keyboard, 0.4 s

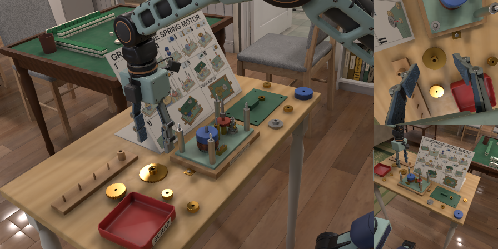R -127 509 762, 0 100 2, 79 1 -61, 76. Camera 611, -5 53 85, 100 10 0

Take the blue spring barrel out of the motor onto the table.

> d76 r38 w33 x1
